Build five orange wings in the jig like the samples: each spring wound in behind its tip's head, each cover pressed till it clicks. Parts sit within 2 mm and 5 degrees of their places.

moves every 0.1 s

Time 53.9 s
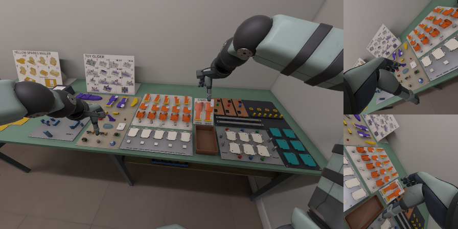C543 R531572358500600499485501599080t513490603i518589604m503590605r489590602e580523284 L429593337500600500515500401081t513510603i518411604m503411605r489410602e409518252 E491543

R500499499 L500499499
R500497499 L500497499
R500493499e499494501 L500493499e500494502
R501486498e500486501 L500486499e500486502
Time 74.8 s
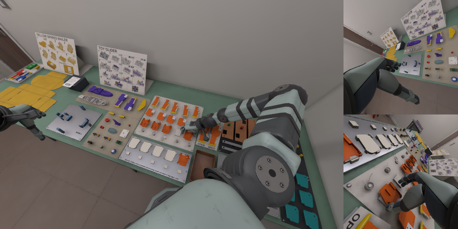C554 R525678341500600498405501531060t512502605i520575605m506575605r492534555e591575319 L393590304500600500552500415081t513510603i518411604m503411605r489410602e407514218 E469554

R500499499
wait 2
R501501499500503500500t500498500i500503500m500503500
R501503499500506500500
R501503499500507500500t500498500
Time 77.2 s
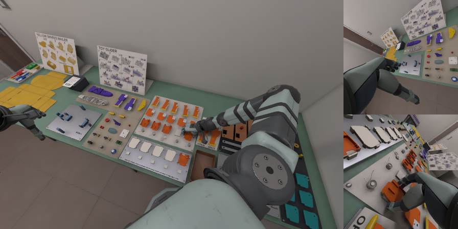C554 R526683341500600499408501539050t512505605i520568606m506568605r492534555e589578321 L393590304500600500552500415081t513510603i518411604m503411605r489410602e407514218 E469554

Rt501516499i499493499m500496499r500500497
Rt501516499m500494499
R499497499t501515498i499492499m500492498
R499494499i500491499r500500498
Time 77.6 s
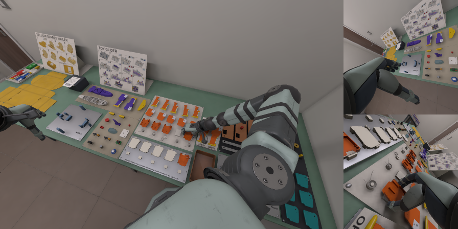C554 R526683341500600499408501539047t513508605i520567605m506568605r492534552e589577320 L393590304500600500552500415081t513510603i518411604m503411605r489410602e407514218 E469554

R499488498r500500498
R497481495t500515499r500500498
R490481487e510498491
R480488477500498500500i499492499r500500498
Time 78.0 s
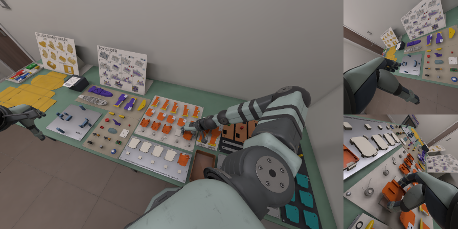C554 R523676338500600499408501539047t512507604i520567605m506567605r492534550e593576317 L393589304500600500552500415081t513510603i518411604m503411605r489410602e407514218 E469554

R473496469
R469498466499497500500
R468499465499497500500t501516499r500501499
R468499465500497500500
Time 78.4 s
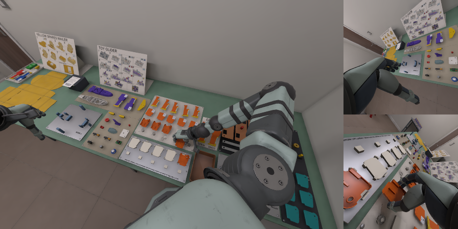C554 R510676324500600498406501535047t512507605i520567605m506567605r492534548e586576323 L393589304500600500552500415081t513510603i518411604m503411605r489410602e408514218 E469554

R470500466
R472501467500498500500t502516498r500501499
R476503472500498500500e472513513
R482505479500498501500
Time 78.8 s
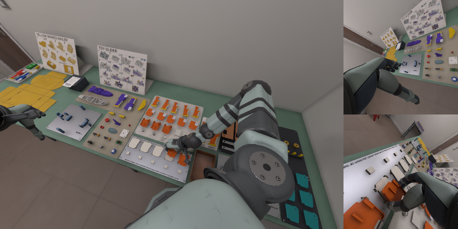C554 R499677312501600498405501533047t513507604i520567605m506567605r492535548e573581330 L393589304500600500552500415081t513510603i518411604m503411605r489410602e408514218 E469554

R489506487
R494504493500499500500m499493499r499501499
R497502496
R499500498
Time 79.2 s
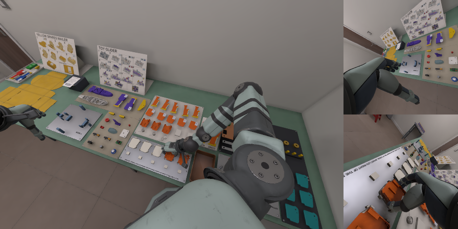C554 R497679309500600498405501532047t513507604i520567605m505568605r491536547e568584332 L393590304500600500552500415081t513510603i518411604m503411605r489410602e408514218 E469554

hold
hold
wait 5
R500503499501502500500
R501507499502503500500
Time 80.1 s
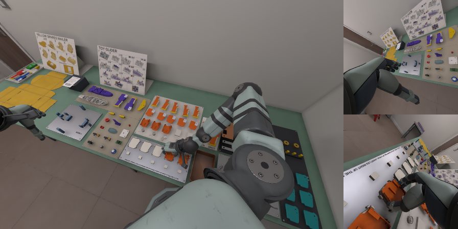C554 R497680309500600498406501533047t513507604i520567605m505568605r491536547e568584332 L393590304500600500552500415081t513510603i518411604m503411605r489410602e408514218 E469554

R501508499
R500505499
R500503499
Rt500515498
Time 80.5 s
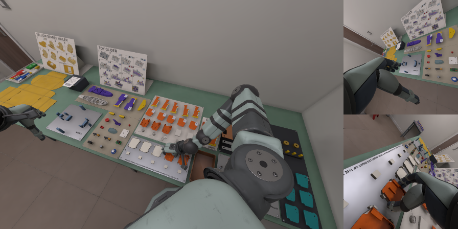C554 R497682309500600499406501534047t513507604i520567605m505567605r491536547e567587332 L393590304500600500552500415081t513510603i518411604m503411605r489410602e408514218 E469554

hold
hold
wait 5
R501501499
hold
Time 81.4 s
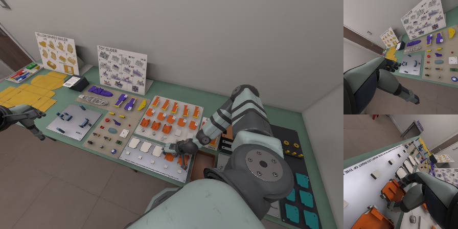C554 R497682309500600499406500534047t512507604i520567605m505567605r491536547e567587332 L393590304500600500552500415081t513510603i518411604m503411605r489410602e408514218 E469554

hold
Rt500512500i499494500m500494499
Rt500504500i500498500m500498500
Rt500499500i500501500m500501500
hold
Rt500499500i500501500m500501500
Ri500501500m500501500
Rt500497500i500503500m500503500
Rt500495500i500508500m500508500r500499502
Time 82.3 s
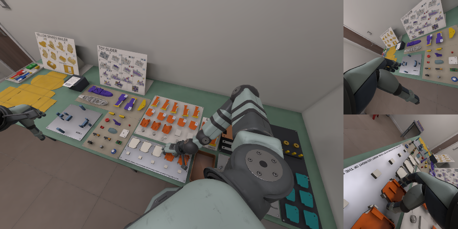C554 R497682309500600499406501534052t512505604i520569605m505570605r491536547e567587332 L393590304500600500552500415081t513510603i518411604m503411605r489410602e408514218 E469554

Rt500494500i500509500m500509500r501498505
Rt500496500r501498506
Rt500499500r501498505
Rr500500504
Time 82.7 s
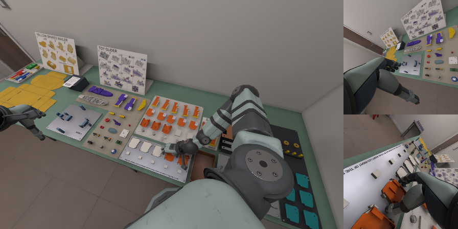C554 R497682309500600499406501534066t512499604i520578605m505578605r492534552e567587332 L393590304500600500552500415081t513510603i518411604m503411605r489410602e408514218 E469554

R500498499r500500503
R500494499
R500490500
R500484505
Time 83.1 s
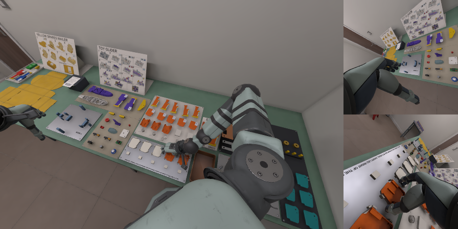C554 R497680309500600499406500534066t512500604i520578605m505579605r492534555e568586332 L393590304500600500552500415081t513510603i518411604m503411605r489410602e408514218 E469554

R499481511
R497485524
R496493536
R495498543500499500500e498487502
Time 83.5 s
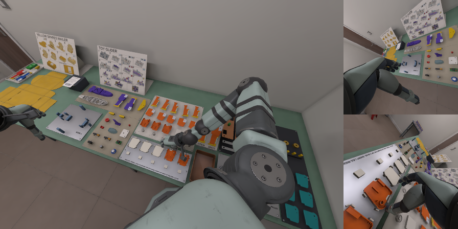C554 R496675319500600499406500534066t512500604i520578605m505579605r492534555e569578332 L393589304500600500552500415081t513510603i518411604m503411605r489410602e408514218 E469554

R494500544e497492502
R494499545500499500500
R495499544
R495502541500499500500
